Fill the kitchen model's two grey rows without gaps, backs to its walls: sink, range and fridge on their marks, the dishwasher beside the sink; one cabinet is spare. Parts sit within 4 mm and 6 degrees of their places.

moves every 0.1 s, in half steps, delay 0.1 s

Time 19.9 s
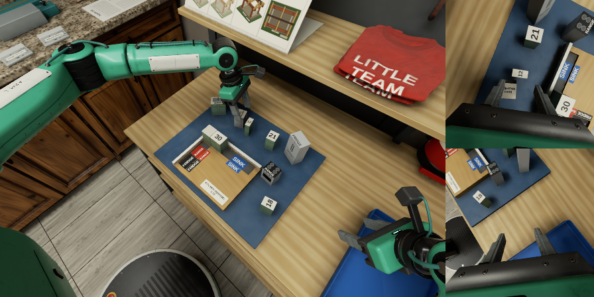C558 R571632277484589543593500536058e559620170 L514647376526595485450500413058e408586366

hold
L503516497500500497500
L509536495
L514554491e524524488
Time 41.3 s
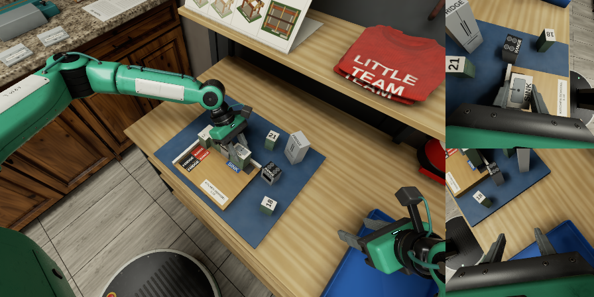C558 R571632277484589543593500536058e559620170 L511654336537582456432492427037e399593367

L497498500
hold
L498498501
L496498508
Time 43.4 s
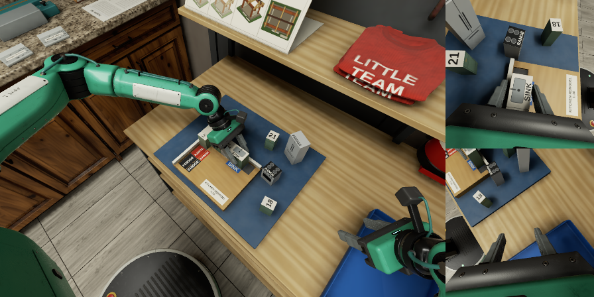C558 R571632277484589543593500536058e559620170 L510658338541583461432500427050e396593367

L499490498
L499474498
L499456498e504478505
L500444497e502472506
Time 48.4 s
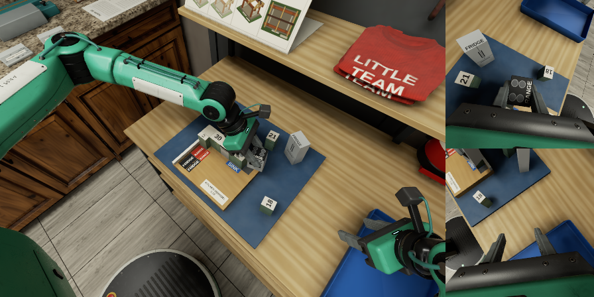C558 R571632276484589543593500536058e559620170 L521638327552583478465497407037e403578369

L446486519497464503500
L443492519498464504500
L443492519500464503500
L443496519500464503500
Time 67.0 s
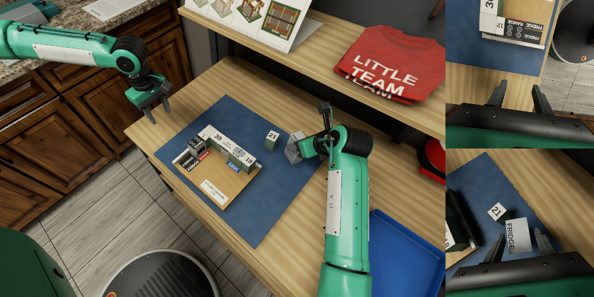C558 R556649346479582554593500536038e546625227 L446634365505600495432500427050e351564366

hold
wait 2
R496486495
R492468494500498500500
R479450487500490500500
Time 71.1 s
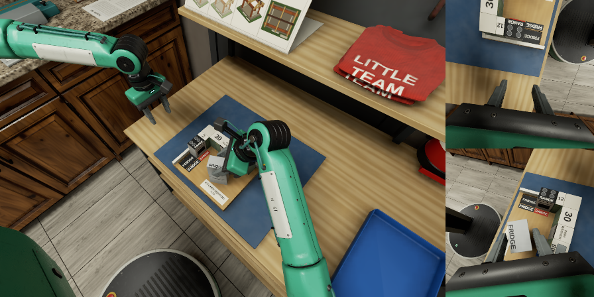C558 R492639324444582514523499597052e539630231 L446634365505600495432500427050e352563366

R507442484e510480510 L505496491499498498500
R516456472 L518492478496494495500
R528470456e536480468 L533488462492488491503
R540478438e552476447 L550486448490482488500
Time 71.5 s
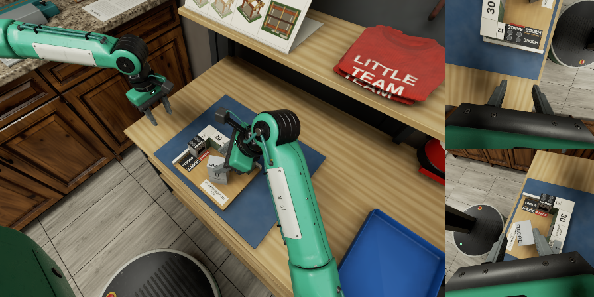C558 R496629319444582514523499597052e544626229 L450633361509599492435500424053e353563366

R551482427 L563484438489478483500
R559486423 L566486430488476482500
R563488425 L566490430488474479504
R568492428e543472420 L568494431488474479500
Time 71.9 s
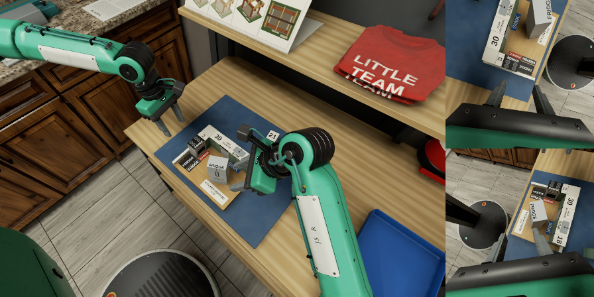C558 R508626303444582515524499597052e553624213 L464631347524596487450501413057e360565368

R567496434e542466422 L569498430491474479500
R567496440 L571504429491474479500
R554500453 L567508434491476479500
R539498468 L561510442493478479500e552516506
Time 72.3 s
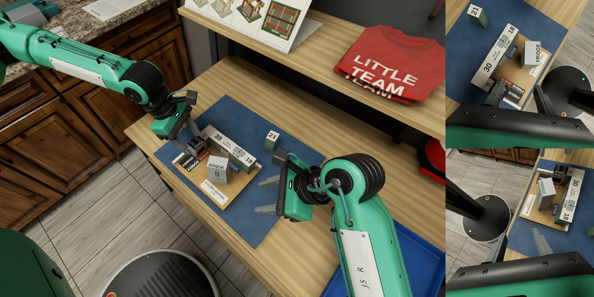C558 R522626291444582514523499597052e560618198 L479632333540591487467501406057e370567370

R522498482 L549508452496482483500e544512506
R508498491 L533506465495486488500e534510503
L519502479496492493500e520508502
L507502489e507506502
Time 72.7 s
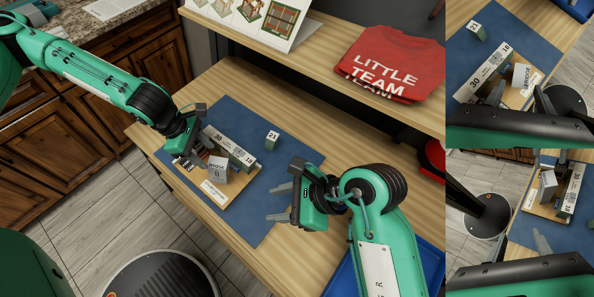C558 R525626289444582514523499597052e561618195 L487634325550586489477500403057e377569371

hold
L499498498
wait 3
R497498500 L497500500
hold
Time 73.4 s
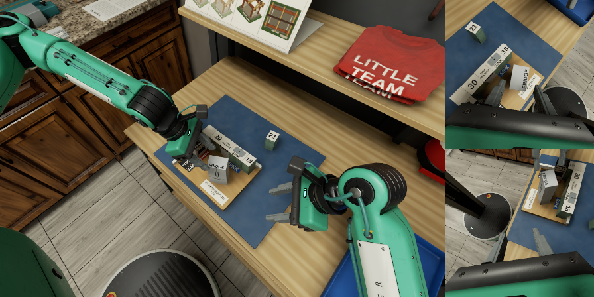C558 R525626289444582514523499597052e561618196 L488634325550586489477500403057e377569371

L497498500
hold
hold
L507516496502498499500
R499500498 L518534493
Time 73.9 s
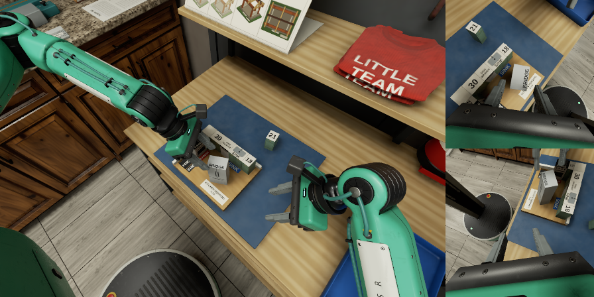C558 R525626289444582514523499597052e561618196 L488634325550586489478501403057e378570371

R499500498 L528548493
L531552493
L525544492
L518530493
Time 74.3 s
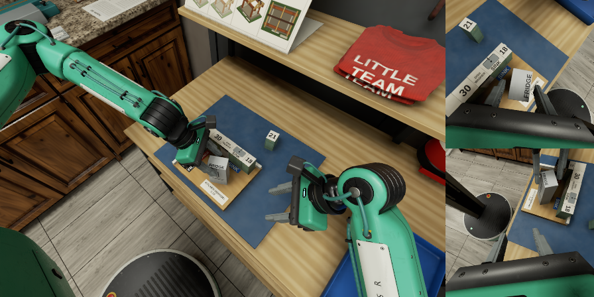C558 R525626289444582514523499597052e561618196 L493645324551586489478501402057e386576371

L507516496
L502504499
hold
hold
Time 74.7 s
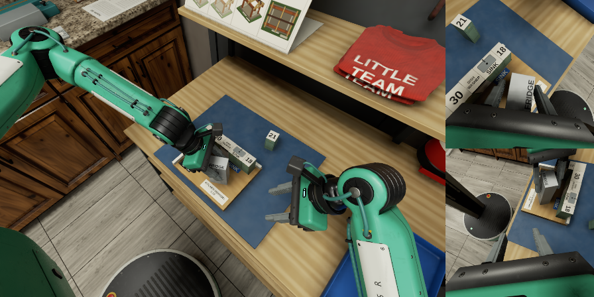C558 R524626289444582514523499597052e561618196 L495648323551586490478501402057e387578371

L499498498500500500470
hold
hold
hold
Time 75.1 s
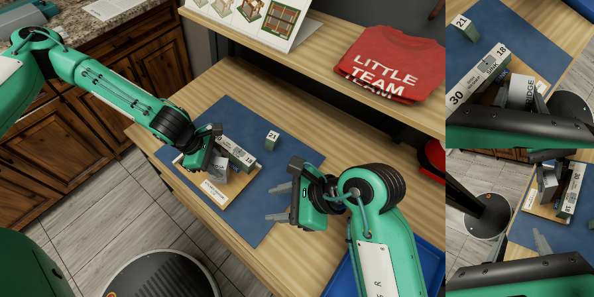C558 R524626289444582514523499597052e561618196 L495648323551586490478501402038e387578371

L499490498
L497472500500498500500
L491462502500492500500
L484466506498486501500e484480503
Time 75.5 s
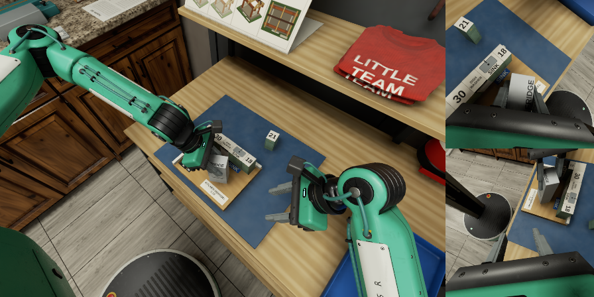C558 R525626289444582514523499597052e561618196 L495643324551586491481501402038e386576371

L475470510498480501500
L470470514498472501500
L466468515497468503500
L462470516495466504500
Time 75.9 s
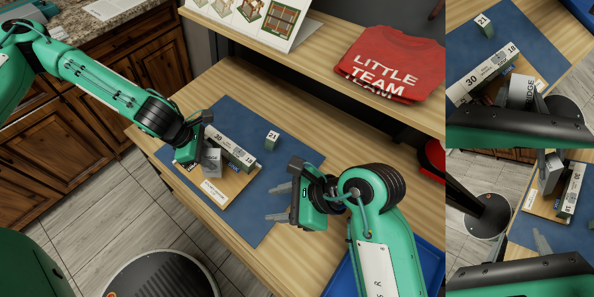C558 R524626289444582514523499597052e561618196 L489637327551586499500499400038e380573371

L460472515497466503500
L460478515498466504500
L461482512497466505500
L461488512495466504500e480492498
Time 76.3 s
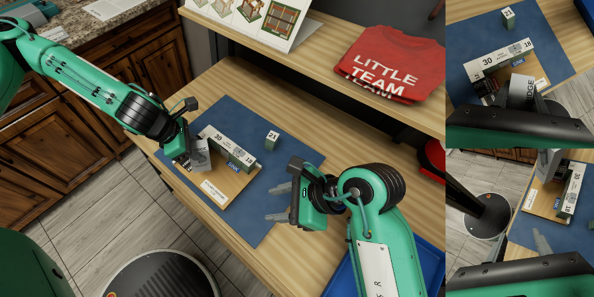C558 R524626289444582514523499597052e561618196 L480632330547588509525497403038e374572371

L459498510494466502500e477496498
L458504512496464501500
L460510515497464500500
L463518521499466498500
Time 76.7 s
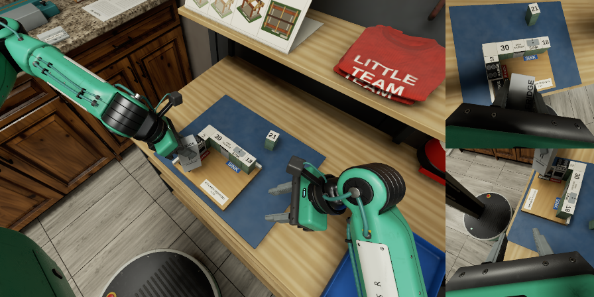C558 R524626289444582514523499597052e561618196 L472633333543588519550494414038e369572370

L466524525500466497500
L472526529503468495500
L480526529505472493500
L488528526505478493500
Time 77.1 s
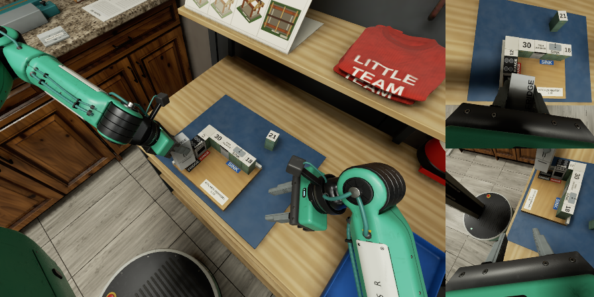C558 R524626289444582514523499597052e561618196 L466639339541586530568493427038e364577369

L491528520503486495500
L496530514502492499500
L498524507e501506502
Le504498502
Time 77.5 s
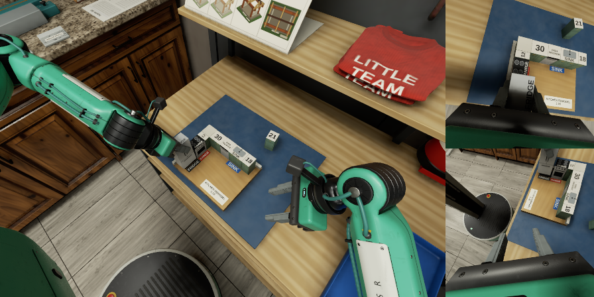C558 R524626289444582514523499597052e561618196 L465645343540585534573492432038e363580369

L499500498502500499500
hold
hold
hold
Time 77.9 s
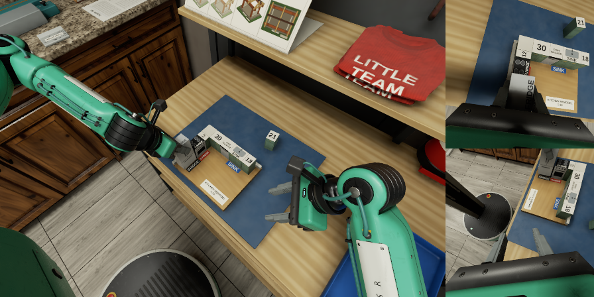C558 R524626289444582514523499597052e561618196 L465646343540585534573492432038e363580369

L499496506
L499498511497502500500
L499500511
L499504506
L498506501
